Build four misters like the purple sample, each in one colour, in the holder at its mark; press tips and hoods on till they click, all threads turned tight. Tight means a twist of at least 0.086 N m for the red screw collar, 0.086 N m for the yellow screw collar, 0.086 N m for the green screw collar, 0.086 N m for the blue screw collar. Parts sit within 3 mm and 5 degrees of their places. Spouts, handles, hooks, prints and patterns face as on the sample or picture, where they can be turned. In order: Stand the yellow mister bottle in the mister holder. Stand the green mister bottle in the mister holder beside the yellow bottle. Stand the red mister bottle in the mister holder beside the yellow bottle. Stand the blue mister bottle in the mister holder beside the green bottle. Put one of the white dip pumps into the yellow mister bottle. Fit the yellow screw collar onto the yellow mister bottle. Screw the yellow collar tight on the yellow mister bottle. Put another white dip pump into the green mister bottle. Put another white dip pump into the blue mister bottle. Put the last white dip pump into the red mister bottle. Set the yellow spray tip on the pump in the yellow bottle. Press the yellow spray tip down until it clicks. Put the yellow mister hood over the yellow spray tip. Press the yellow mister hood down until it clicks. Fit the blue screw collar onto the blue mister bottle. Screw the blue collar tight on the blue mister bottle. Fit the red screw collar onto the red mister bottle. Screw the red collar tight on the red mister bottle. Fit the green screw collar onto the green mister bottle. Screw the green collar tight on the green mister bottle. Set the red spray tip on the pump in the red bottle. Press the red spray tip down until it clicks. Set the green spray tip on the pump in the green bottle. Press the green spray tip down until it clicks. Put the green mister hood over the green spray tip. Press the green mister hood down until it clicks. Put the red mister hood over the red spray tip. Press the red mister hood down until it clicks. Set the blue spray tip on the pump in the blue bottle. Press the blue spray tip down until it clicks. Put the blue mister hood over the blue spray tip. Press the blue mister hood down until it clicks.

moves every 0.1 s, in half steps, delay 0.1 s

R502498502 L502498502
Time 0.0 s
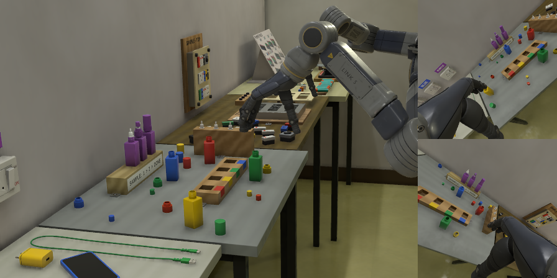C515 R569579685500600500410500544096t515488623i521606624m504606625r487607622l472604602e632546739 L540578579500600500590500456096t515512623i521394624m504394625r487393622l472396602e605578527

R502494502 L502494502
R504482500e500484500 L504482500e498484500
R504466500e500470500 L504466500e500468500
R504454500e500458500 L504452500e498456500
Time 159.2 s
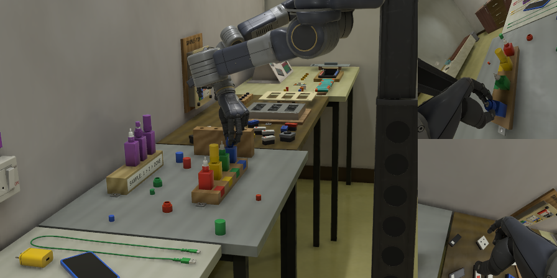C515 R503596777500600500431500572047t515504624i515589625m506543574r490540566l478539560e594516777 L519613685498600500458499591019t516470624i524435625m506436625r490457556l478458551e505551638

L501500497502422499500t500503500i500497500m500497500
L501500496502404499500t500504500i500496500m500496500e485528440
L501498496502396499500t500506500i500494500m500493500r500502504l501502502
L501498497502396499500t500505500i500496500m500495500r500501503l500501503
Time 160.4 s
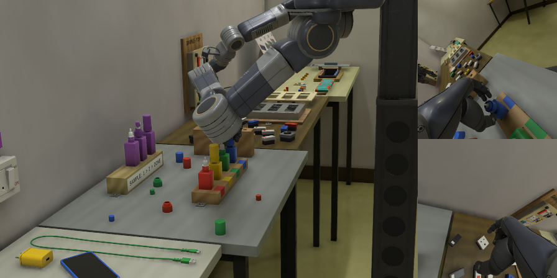C515 R503596777500600500431500572047t515504624i515589625m506543574r490540566l478539560e594516777 L519613685499600500453500412035t515478624i524428625m507428625r490459565l479461558e510574589

L504500499502396499500l500500501
L502500499502396499500
L500498500502394499500
L500500500500394500500
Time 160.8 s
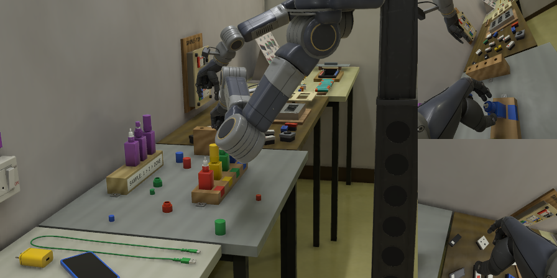C515 R503596777500600500431500572047t515504624i515589625m506543574r490540566l478539560e594516777 L519613685499600501539502408035t515478624i524428625m507428625r490460566l478461559e526589587

L499502498500394500500e543540575
L501502496500394500500
L501502496497394499500e506508597
L503504495497400499500
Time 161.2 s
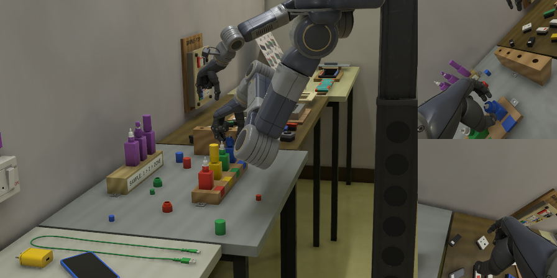C515 R503596777500600500431500572047t515504624i515589625m506543574r490540566l478539560e594516777 L519613685499600502589502455035t515478624i524428625m507428625r490460566l478461559e533595599

L501500497498430501500
L503500497498464501500
L501500497498478501500
L503498501500482500500e512502524
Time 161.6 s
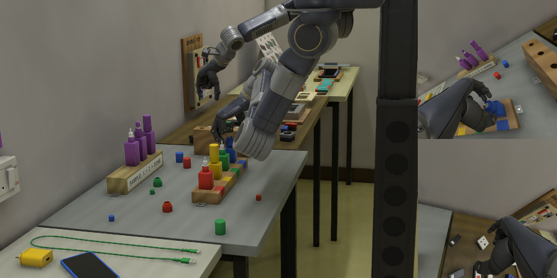C515 R503596777500600499431500572047t515504624i515589625m506543574r490540566l478539560e594516777 L519613685499600501600501498035t515478624i524428625m507428625r490460566l478461559e533595613

L502494506502484499500e555522527
L501500497500486500500e578530519
L503506491498492501500
hold
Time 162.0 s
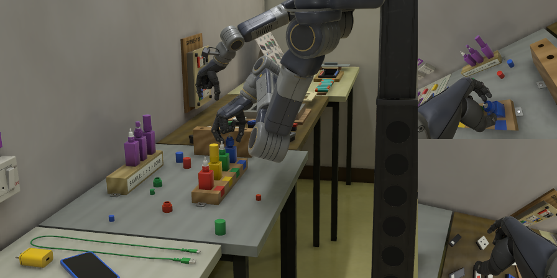C515 R503596777500600500431500572047t515504624i515589625m506543574r490540566l478539560e594516777 L519613686499600501599501510035t515478624i524428625m507428625r490460566l478461559e543598618

L499500496
hold
hold
hold
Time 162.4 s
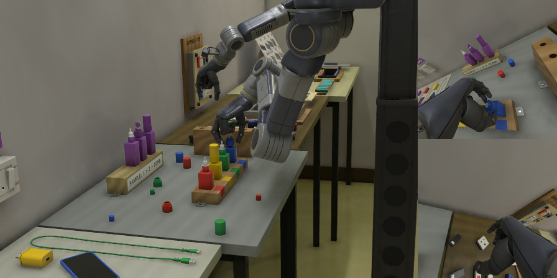C515 R503596777500600500431500572047t515504624i515589625m506543574r490540566l478539560e593516777 L519613685499600501599501510035t515478624i524428625m507428625r490460566l478461559e544599618

L501498497t500498500i499502500m500503500
L501498496t500490500i499510500m500511500
Lt500489500i500511500m500511500
Lt500497499i500501499m500502499
L501498497t500493498i500501499m499502498r500499498l501500498
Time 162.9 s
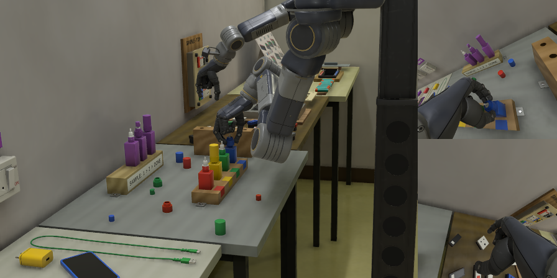C515 R503596777500600500431500572047t515504624i515589625m506543574r490540566l478539560e594516777 L519613685499600501599501510021t515472625i524436625m507436626r490460566l478461559e544599618

L501498497500504500500t501488496i499503498m499505497r500500497
L501498497500526500500t501489497i499505499r500500497l501500497
L501500497498552501500m500506498r500500497
L501500497498578501500r500500497l500500498
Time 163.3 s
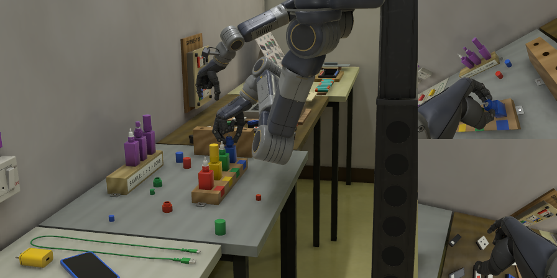C515 R503596777500600499431500572047t515504624i515589625m506543574r490540566l478539560e594516777 L519613685499600501600501497019t516469623i523435625m506435625r490460563l479461557e545599616

L501500497500596500500t500491498r500500497l500500498
L501498496501604502500t499491498r500500497l500500498
L501498497501606502500
L502498499501606502500t499490497i500505499m500506498r500499497l500499498
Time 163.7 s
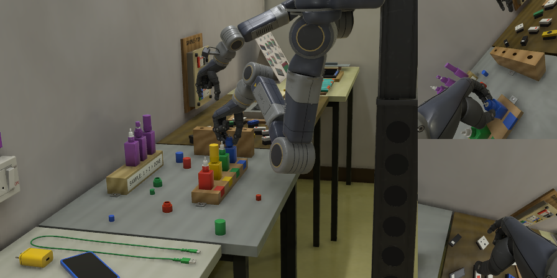C515 R503596777500600500431500572047t515504624i515589625m506543574r490540566l478539560e594516777 L519613685499600500573501431019t516470624i523436625m506436625r490460560l479460554e555603603

L499500498501606502500
L499500498501606502500
L499500498500606500500i499505499r499499499l500499498
L501498496498606501500
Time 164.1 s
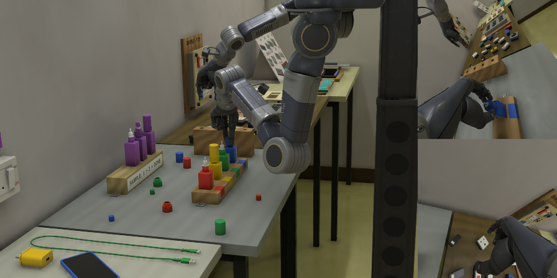C515 R503596777500600500431500572047t515504624i515589625m506543574r490540566l478539560e594516777 L519613685498600501502501400018t516469624i524436625m506436625r490459557l479459552e552602601

L501498496498606501500
L501500497498606501500t498490497r500498499
L501500497498606501500
L501498497498604501500
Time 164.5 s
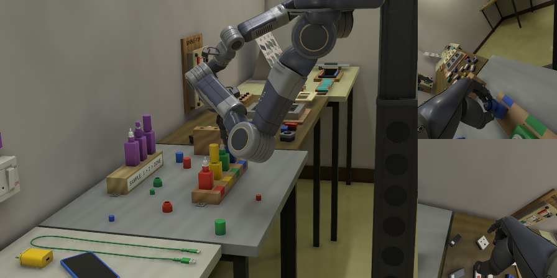C515 R503596777500600500431500572047t515504624i515589625m506543574r490540566l478539560e594516777 L519613685498600501429499429018t515469624i524436625m506436625r490458556l478459551e531594604

L504498499500604500500e423430554
L504498499500606500500e416408552
L501500497498606501500e420390557
L501500497498604501500e437384566
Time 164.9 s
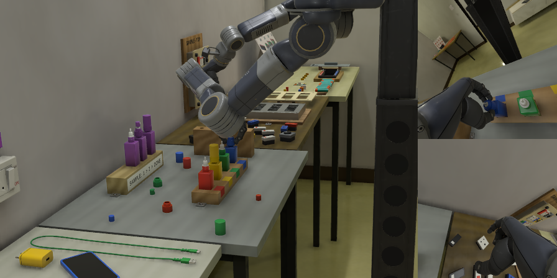C515 R503596777500600500431500572047t515504624i515589625m506543574r490540566l478539560e594516777 L519613685498600501400498502018t515469624i524436625m506436625r490457556l478459551e513578615

L501500497500604500500e459386574
L501500497500604500500e479392578
L501498497500600500500e496408573
L501498497500582500500e505430555
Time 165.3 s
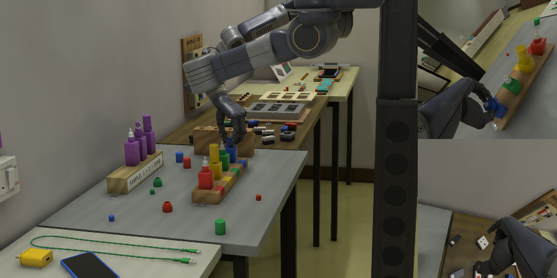C515 R503596777500600500431500572047t515504624i515589625m506543574r490540566l478539560e594516777 L519613685498600501431498572019t515469624i524436625m506436625r490457556l478459551e503553631

L501500497500560500500e508456539
L501500497500532500500
hold
hold
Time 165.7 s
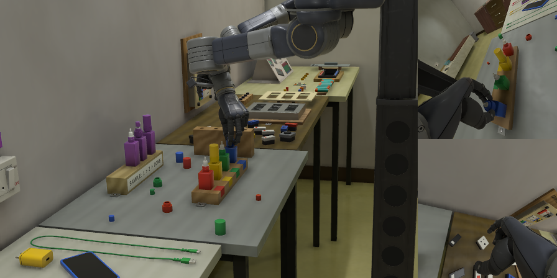C515 R503596777500600500431500572047t515504624i515589625m506543574r490540566l478539560e594516777 L519613685499600501462499592019t515469624i524436625m506436625r490457556l478459551e504543639

L501498497t500493499i499504499m500504499
L501498497500496500500t500498500i500501500m500501500
L501498497500474500500t500501500i500499500m500499500
L501498497500446500500t500502500i500498500m500498500e490510474
L501498496502420499500t500503500i500496500m500497500
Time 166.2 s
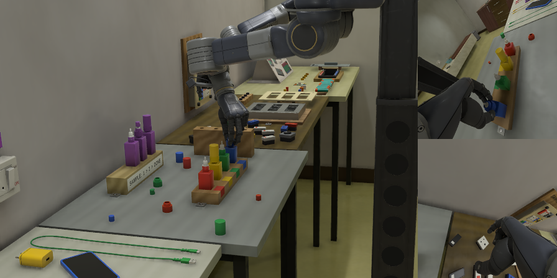C515 R503596777500600500431500572047t515504624i515589625m506543574r490540566l478539560e594516777 L519613685499600501454499589021t515471624i524436625m506435625r490457556l478459551e503544638

L501498496502404499500t500503500i500495500m500496500e477522436
L501500496502398499500t500505500i500495500m500495500r500502503l500500503
L501500497502396499500i500496500r500503504l500501503e482526409
L503498497502396499500t501503500r500500505l501502506
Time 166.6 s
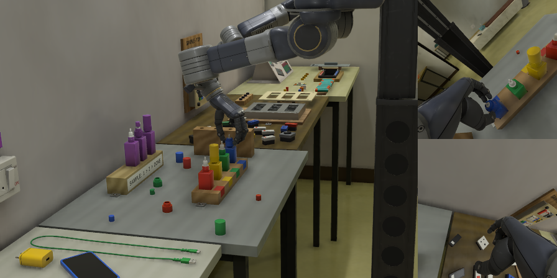C515 R503596777500600500431500572047t515504624i515589625m506543574r490540566l478539560e594516777 L519613685498600501408498540030t514475624i524430625m506430625r490458557l478459551e499548625

L503498497502396499500r500501503l500501503e494526395
L501498497502394499500t500501500r500500502l500500502e500520395
L501500497502396499500t500501500r500500502l500500502
L501498497502400499500r500499503e511506408
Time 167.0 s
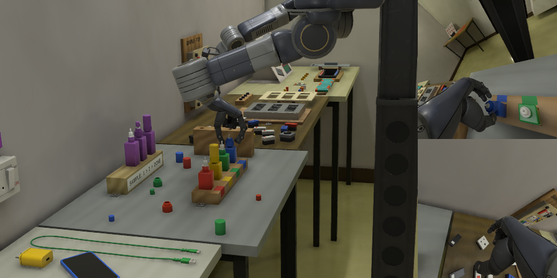C515 R503596777500600499431500572047t515504624i515589625m506543574r490540566l478539560e594516777 L519613685498600500407498462035t515478624i524428625m506428625r490459562l478460556e497553602

L501500497502404499500r500500502
L501500497502408499500r500500502l501500501
L504500499503414497500l501500501e521526455
L504498499501416497500r500501501e538568469
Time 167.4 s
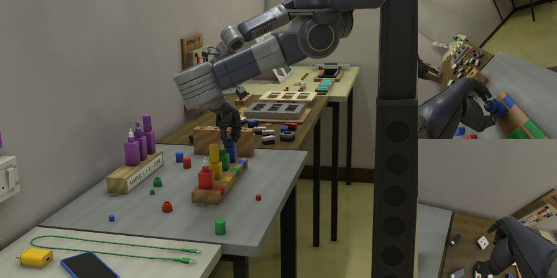C515 R503596777500600500431500572047t515504624i515589625m506543574r490540566l478539560e594516777 L519613685498600500456499410035t515478624i524428625m506428625r490459565l478460558e499553586

L502498499502414499500r500501501l500501501
L500498500501414502500
L500500500500408500500
L498500501500400500500
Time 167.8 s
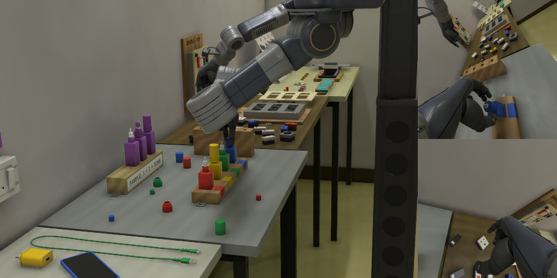C515 R503596777500600500431500572047t515504624i515589625m506543574r490540566l478539560e594516777 L519613685499600500527501404035t515478624i524428625m506428625r490460566l479461560e510573584

L497500499500394500500
L499500498500394500500
L501502496500394500500e536544606
L501502496498396501500
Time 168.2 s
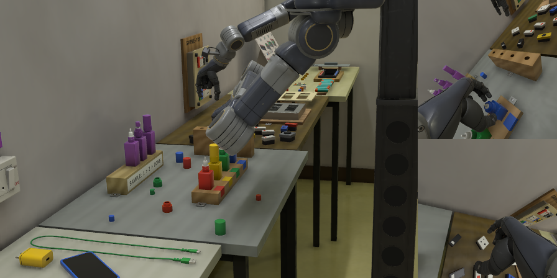C515 R503596777500600500431500572047t515504624i515589625m506543574r490540566l478539560e594516777 L519613685500600502582501443035t515478624i524428625m506428625r490460566l479461560e518585597

L503502495496422501500e516508583
L505502496498456501500e494486548
L501500497498474501500e464462532
L505500503499482498500e430426537
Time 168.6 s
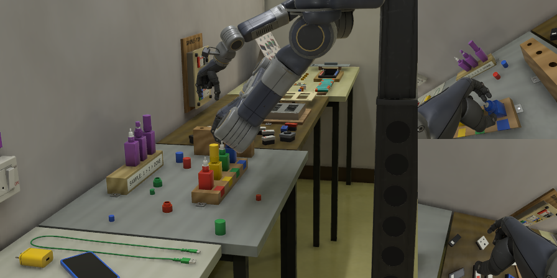C515 R503596777500600500431500572047t515504624i515589625m506543574r490540566l478539560e594516777 L519613685499600502600501496035t515478624i524428625m506428625r490460566l479461560e522587613

L503500501500482500500e406380547
L498500494498484501500e432396536
L498498492
hold
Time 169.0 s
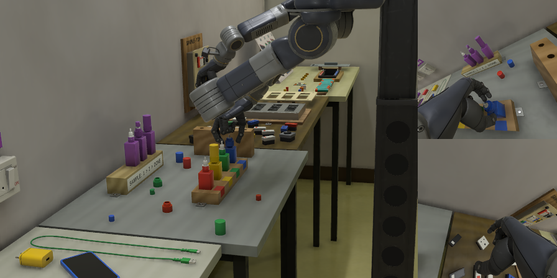C515 R503596777500600500431500572047t515504624i515589625m506543574r490540566l478539560e594516777 L519613685498600501599502510035t515478624i524428625m506428625r490460566l479461560e506567622

hold
hold
hold
L501500497t500498500i500502500m500503500
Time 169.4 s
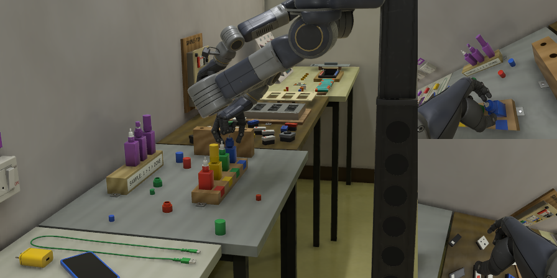C515 R503596777500600500431500572047t515504624i515589625m506543574r490540566l478539560e594516777 L519613685499600501599501511035t515478624i524428625m506428625r490460566l479461560e506567622

L503500495t500490500i500510500m500511500
Lt500489500i500511500m500511500
L501500496t500497500i500501500m500502499
Lt501494498i499501499m500502498r500500498l500499498
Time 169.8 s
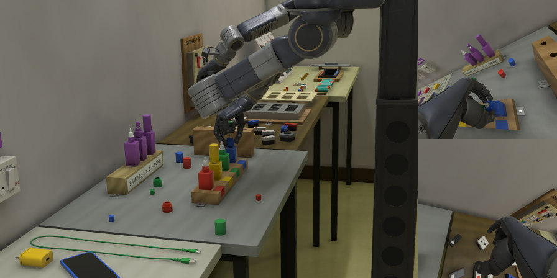C515 R503596777500600500431500572047t515504624i515589625m506543574r490540566l478539560e594516777 L519613685499600501599501510021t515472625i524436625m506436626r490460566l479461560e506567621

L501500497500504500500t501488496i499503498m500504497r500500497l501500497
L501500497500522500500i499505499m500506498r500500497l501499497
L501498497500544500500i499505499m500506498r500500497l501499497e477474467
L501498497500566500500t500491498i499506499r500500497
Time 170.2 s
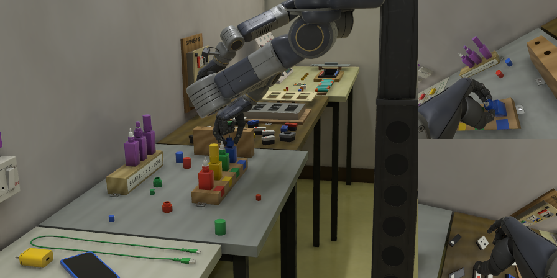C515 R503596777500600499431500572047t515504624i515589625m506543574r490540566l478539560e594516777 L519614685499600501600501499019t516469623i523435625m506436625r490460563l479461556e505566620

L499498498501580502500r500500497l500500498e465448429
L501498497501586502500r500500497l500500498
L501500497498588501500e474436418
L501498497498588501500r500499497l500499498
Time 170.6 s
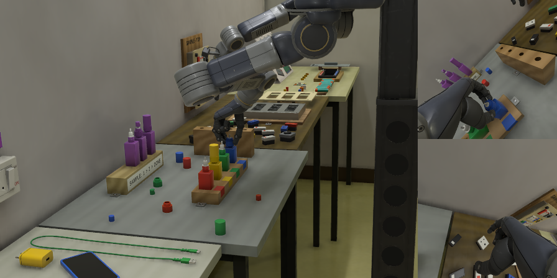C515 R503596777500600500431500572047t515504624i515589625m506543574r490540566l478539560e594516777 L519614684498600501581502442019t515470624i523436625m506436625r490460559l479460554e498556606

L501498497500584500500e488426435
L502498499502570499500
L502498499502550499500r499499499l500499499
L500498500502526499500
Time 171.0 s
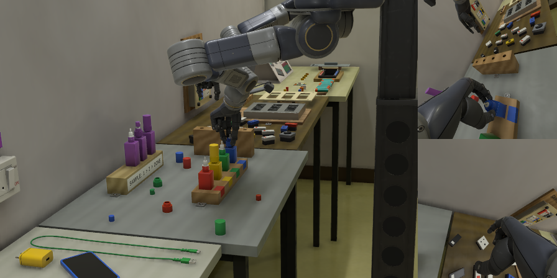C515 R503596777500600500431500572047t515504624i515589625m506543574r490540566l478539560e594516777 L519614684498600501537501407019t515470624i523436625m506436625r490459557l478459552e495541593

hold
Lr500498499
L501498497500500500500
hold
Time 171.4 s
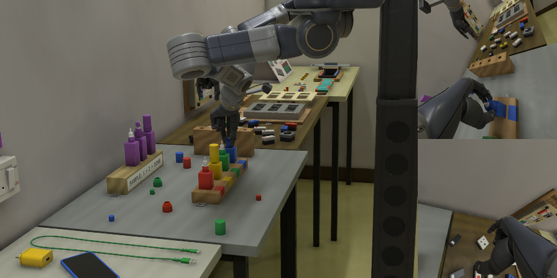C515 R503596777500600500431500572047t515504624i515589625m506543574r490540566l478539560e594516777 L519613685499600501530502405019t515470624i523436625m506436625r490457556l478458551e495537591

hold
hold
Le503514495
Le508536487
Le509538482
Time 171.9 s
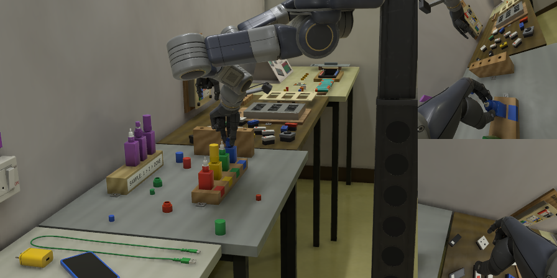C515 R503596777500600500431500572047t515504624i515589625m506543574r490540566l478539560e594516777 L519613685499600501530501405019t515470624i523436625m506436625r490457556l478458551e495538591

L501500497
hold
Lt499490497m500504499
hold
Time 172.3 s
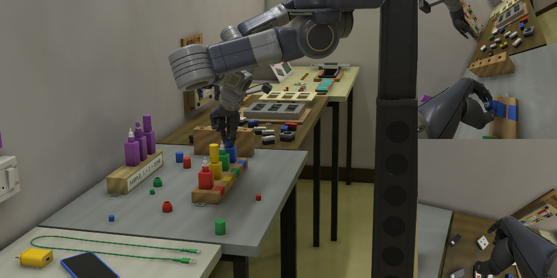C515 R503596777500600500431500572047t515504624i515589625m506543574r490540566l478539560e594516777 L519613684499600501530501405019t515470624i523436625m506436625r490457556l478458551e496543589

hold
hold
L501498497t500494498i500503499m500504499
L501496497t500499500i500501500m500501500
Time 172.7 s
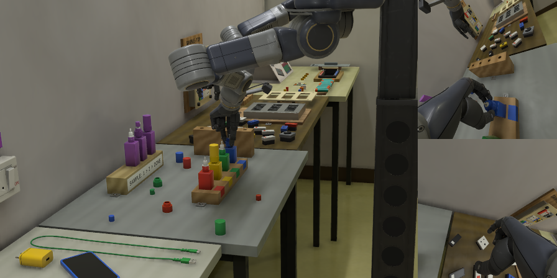C515 R503596777500600500431500572047t515504624i515589625m506543574r490540566l478539560e594516777 L519614684499600501530501405019t514470624i523436625m506436625r490457556l478458551e496543589

L502496499500494500500t500501500i500499500m500499500
L502498499500490500500t500502500i500497500m500497500
L501498497500488500500t500503500i500496500m500496500
L501498497500490500500t500505500i500495500m500494500r500501501l500500501
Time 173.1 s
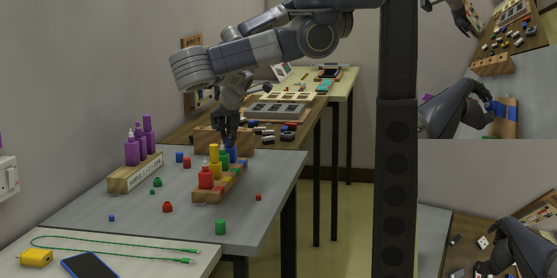C515 R503596777500600500431500572047t515504624i515589625m506543574r490540566l478539560e594516777 L519613685499600501534501406023t514472624i523434625m506434626r490457556l478458551e496545589

L501500497500494500500t501505500i500496500r500502504l501502503
L501500497i500497500r500501503l500501503
Lt501502500r500501506l501502505
Ll500501503
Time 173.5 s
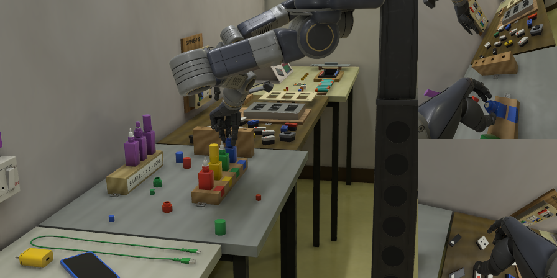C515 R503596777500600500431500572047t515504624i515589625m506543574r490540566l478539560e594516777 L519613685499600501538501408034t515477624i523429625m506428626r490459559l478460554e497546589

Ll500500503
Lr500500502l500500502
Lr500500502
Lr500500502l501500501
Lt500497500i500504500m500505499r500501502l501500501
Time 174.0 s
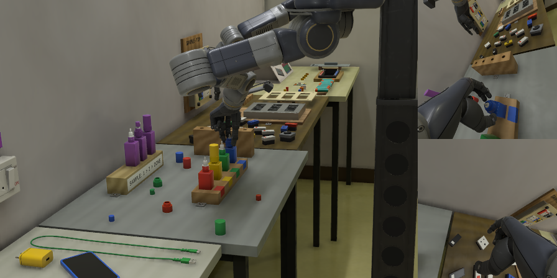C515 R503596777500600500431500572047t515504624i515589625m506543574r490540566l478539560e594516777 L519613684499600501538501408035t515478624i523428625m506428626r490459565l478461558e497546589

L501502497t500489500i500511500m500512499
L501504497i500511500m500510500
Lt500495499i500502499m500502499r500500499
Lt501487496i499504498m500505497r500500497l500500498
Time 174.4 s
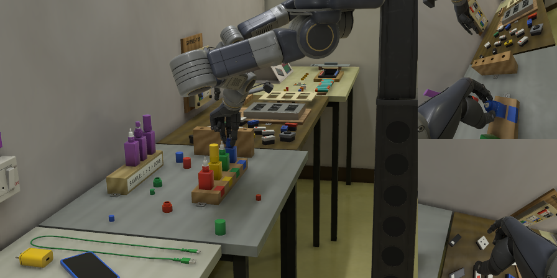C515 R503596777500600500431500572047t515504624i515589625m506543574r490540566l478539560e594516777 L519614685499600501538501408020t515472624i524437626m506437626r490460566l479461559e497547589

Lt502478492i498509496m499509495
L501500497500504500500t503477492i498511497m499511496r500500497l501500497
L501500497500526500500i498512496m500512495r500500497
L501500497500548500500t502478492i499513496r500500497l501499498
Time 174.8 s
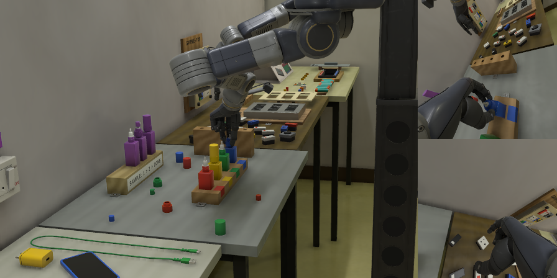C515 R503596777500600500431500572047t515504624i515589625m506543574r490540566l478539560e594516777 L519614684499600501535501406017t515469623i523436625m505436624r490460563l479461556e497546589

L501500497500550500500r500500497l500500498
L501500497500540500500r500500497l500500498
Re498502501 L504500499500536500500e493422532
L503500497500536500500i498511497r500499498l500499498e496420541
